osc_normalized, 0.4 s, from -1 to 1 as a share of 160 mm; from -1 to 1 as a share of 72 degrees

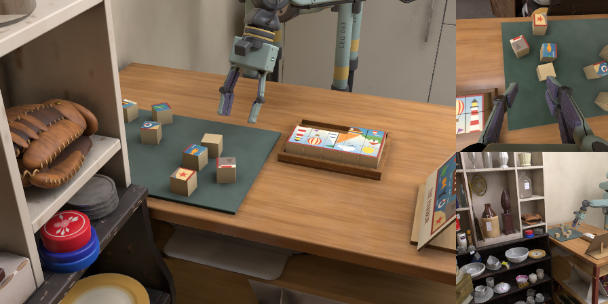R 710 29 98, 43 -12 -90, -12 -99 7, 52. Base. Camera 1742 383 657, -80 -30 -52, -34 94 -1

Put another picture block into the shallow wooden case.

[-0.052, -0.258, -0.102, 0.053, -0.269, 0.176, 0.13, 0.000, 0.000, 0.000]
